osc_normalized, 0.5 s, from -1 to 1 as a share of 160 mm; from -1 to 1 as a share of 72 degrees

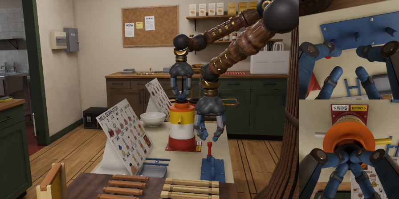R 552 103 1060, 0 0 -100, 69 72 0, 9, tips 0 -15 178, 14 0 178, 0 14 178, -14 0 178. L 396 364 932, -1 0 -100, -59 81 0, 46, tips 0 33 179, 33 0 179, 0 -33 179, -33 0 178. Base. Camera 382 1612 1337, 22 -96 -19, -98 -22 -3

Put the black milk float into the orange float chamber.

[-0.002, 0.004, -0.175, 0.000, 0.000, 0.000, 1.00, 0.000, 0.000, 0.000, 0.000, 0.000, 0.000, 0.004, 0.003, 0.006, 0.003, -0.006, 0.001, 0.000, 0.000, 0.000, 0.000, 0.000, 0.000, 0.53, 0.000, 0.000, 0.000, 0.000, 0.000, 0.000, 0.000, 0.000, 0.000, 0.000, 0.000, 0.000, 0.000, 0.000, 0.000]
